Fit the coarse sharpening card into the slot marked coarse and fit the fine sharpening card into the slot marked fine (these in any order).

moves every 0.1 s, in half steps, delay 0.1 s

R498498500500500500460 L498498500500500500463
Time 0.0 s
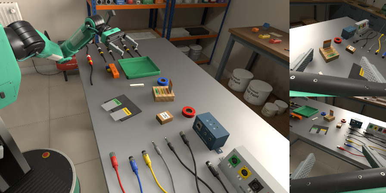C538 R431578308566541562575471440110e359637246 L488595452581534452450498413110e381637511

R505508515501506506460 L496494499493498505500
R518524539505514515460 L493490495484496513500
R530538563506518521480 L491488494477494519500
R535546579506520523500e556504536 L488486492474492521500
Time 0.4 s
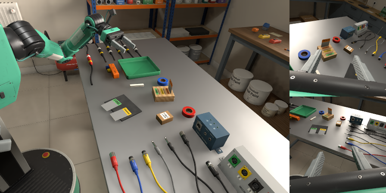C538 R435583316567546558572480433063e364637248 L487594451580535451453485413073e383636512

R539548586506522523500e564506549 L488484490472492524500
R539548588506524523500e565506555 L488482492474492523500
R537548589506518519500e560510560 L486484492474492523500
R535548589504510509500e549518562 L486484490474490523500
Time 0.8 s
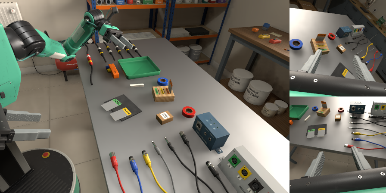C538 R444594335567555551563495422063e378638259 L485591450576539449464460416073e387634513

R535546587501506504500e538522562 L488482490474490523500
R537546587 L488482490474490525500
R538548591500502502500 L488482490474490525500
R535548589 L488484490476490525500
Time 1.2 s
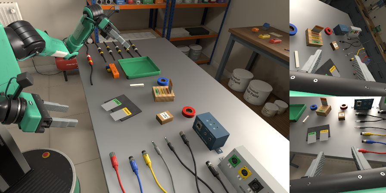C538 R454606356567556549560498420063e385643273 L482588447572544446483436425073e391631515

R535550589 L486482490476490525500
R537550587500502500500 L486482492476488525500
R537554585500502502500 L488484490476488525500
R539556584e511522569 L488484490476488525500e512478510
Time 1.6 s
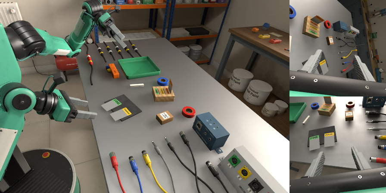C538 R463617375567557548559498420063e390646286 L480585446568547444503422437073e395627517

R538562580502502502500e507524566 L488482492478488525500
R537566574e501522559 L486482490478488525500
R534564559 L486482490478486525500
R526558540500502500500 L486484490479486526500
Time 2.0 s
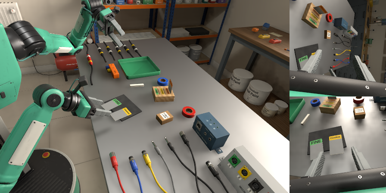C538 R470629389567557548559500419063e391651298 L478582444565550443521416450073e398622519

R514538520 L490488492485490519500
R503514506 L495492495493496507500
hold
hold
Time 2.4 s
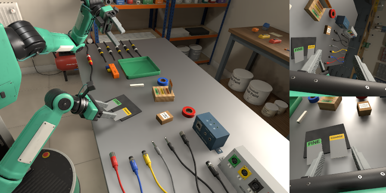C538 R472634392567557547558500418063e390652301 L477580443563552443531415457073e400621519

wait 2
L496498499
R498496498 L494496499
R496496499
L496496499
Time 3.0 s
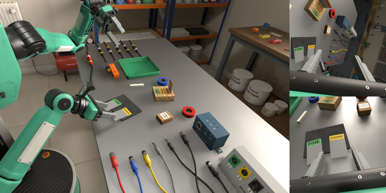C538 R472634392567557547558500418063e390652300 L477580444563552443531415457073e400621519

R498498498
R498498498
R500502500
R510514508
R518526517500498500500
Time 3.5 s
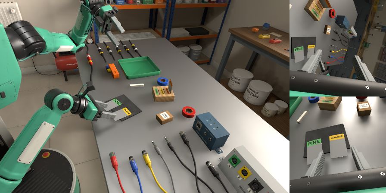C538 R473635392567557547558500418063e390652301 L477580443563552443531415457073e400621519

R517532515
R512532510
R507530505
R502522502
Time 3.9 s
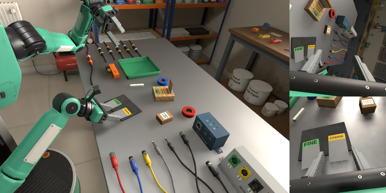C538 R477642395566558548559500419063e389653303 L477580444563552443531415457073e400621519

R498512500
hold
R498498498
R498498498500500500479
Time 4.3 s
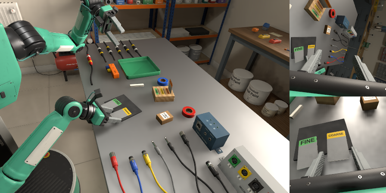C538 R477644395566557548559500419063e389654303 L477580444563552443531415457073e400621519

hold
hold
hold
hold
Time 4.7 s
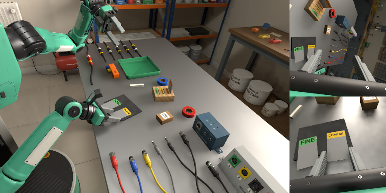C538 R477644395566557548559500419050e389654303 L477580444563552443531415457073e400621519

hold
R498476498 L500504492497498505500
R500456498500498498500 L505508485494496509500
R502448500497488493500 L508512480490494512500
R504452499491476487500 L510514478490492512500
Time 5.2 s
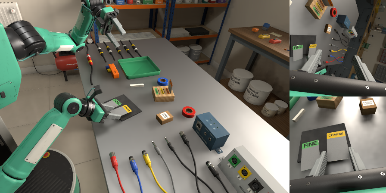C538 R477638395566557549561497421050e392651302 L478582441562553442537415462073e401619520

R506454499489470484500 L510514476490492514500
R508454500488470482500 L510512476490492514500
R511454502490470480500 L510512476490492512500
R515456505490470480500 L510514476490492512500
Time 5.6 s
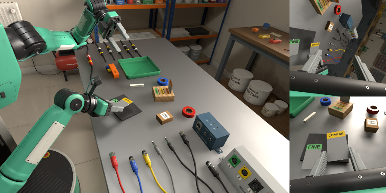C538 R480628395561553559576482438050e398641295 L481586436560555442547417471073e403616520

R518458509490472481500 L510514476490492512500
R518458511490472481500 L510514476490492514500
R521460512492470479500 L510514476492492514500
R521462512492470479500 L510514478492492512500
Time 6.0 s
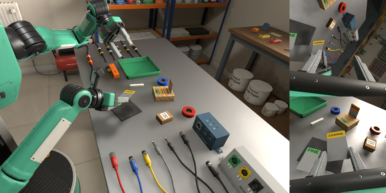C538 R484620398555550567584466457050e404631292 L484589431558557442557421480073e406613521

R521464514492472479500 L510514478490492512500e511480504
R523462516494472477500 L510514478490492512500
R523462516494474477500 L510516478492492512500
R523462516494474479500 L510516480492492514500
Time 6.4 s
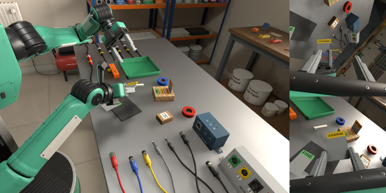C538 R490613401548545575584450477050e409623292 L487593426556558441565425489073e409609521

R521462516496472478500 L510516480492492514500
R519462517495474476500 L511518482492492512500
R516468511496476478500 L507514484492492512500
R510474508497480482500 L504510489494492509500
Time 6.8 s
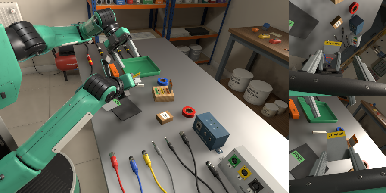C538 R495605405538541583576435497050e413617296 L490597422554560441574432498073e412606521

R505484503498490490500 L501506494497496505500
hold
hold
hold
L511518494
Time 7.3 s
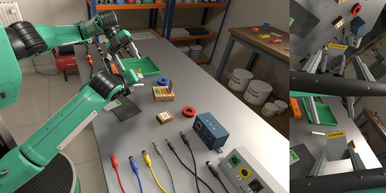C538 R496604405537541583575433499050e414615297 L490598421554560441575433499073e413606521

L524538489502498500500
L524538489e515500493
L517524493504498499500e515504493
L507510497502500500500
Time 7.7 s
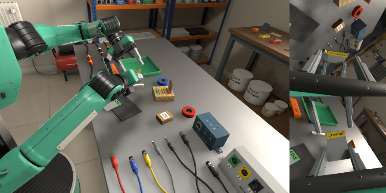C538 R496604405537541583575433499050e414615297 L495605419554561442575433499073e415606521

L500502498
hold
L496498499500500500469
hold
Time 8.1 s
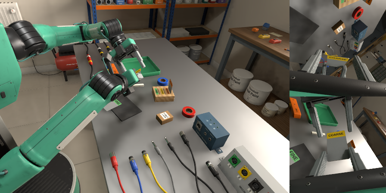C538 R496604405537541583575433499050e414615297 L496606419554561442575434499072e416605521

hold
R498496498502500500500
hold
hold
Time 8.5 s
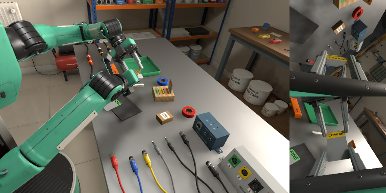C538 R496604405537541584575434500050e414615297 L496606419554561442575434499050e416605521

R498496498502500500512 L498498500500500500490
hold
hold
hold
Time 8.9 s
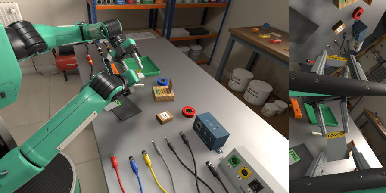C538 R496604405537540584575434499062e413616297 L496606419554561442575434499050e415605521

R495496495
R485484472
R474474448500502500500 L498496498502500498500
R471480444501508506500 L498494500510502490500
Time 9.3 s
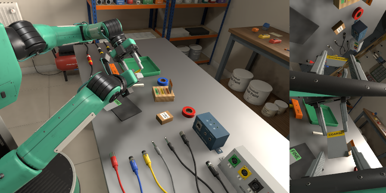C538 R492601398538540583575434498062e412616292 L496606419555561443574433498050e416605521

R471496457503514514500 L501494504519506482500
R468510473503516516500 L506494509526508477500
R466516482503516516500 L508494511528508474500
R464520491503516518500e485522485 L506492509530508476500
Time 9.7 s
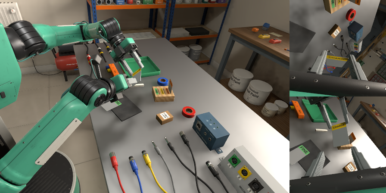C538 R486603392543543579582444487062e408617284 L498605421562561451561423480050e417604521

R462524495503518518500 L505492507532508478500
R464526503503518516500 L506492509533508479500e515476501
R467524506503518516500 L506492509533508479500e514476499
R465528509505518517500 L506492509533508481500e518484497
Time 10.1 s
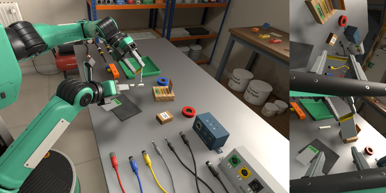C538 R479609393547547575585455474062e405623282 L500603423569562463546422457050e419600521

R467528510505518515500 L506492509533508483500e519494494
R470528512505518515500 L506492509533508483500
R468528516505518515500 L506492509536508485500
R470530516505518515500 L504494509536508487500
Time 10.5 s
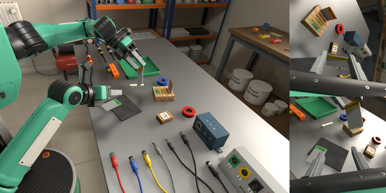C538 R472616396551550570586467461062e403629284 L502602426575562475534432436050e423598519

R470530516507518515500 L504492509537508489500
R472530515507518515500 L504492509537508491500
R475530519505518515500 L504492509537508491500
R475532519505520515500 L504492509537508493500
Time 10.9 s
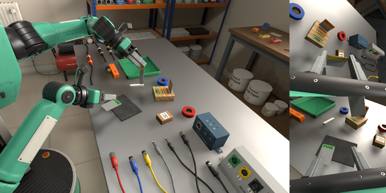C538 R468622399554552566583477449062e400636289 L503601428577562486527447419050e428593518

R475532519507520513500 L504492511538508495500
R479532518507520513500 L504492509538508497500
R481534520507518515500 L504492509540508498500
R485536519507518513500 L504492509539508501500
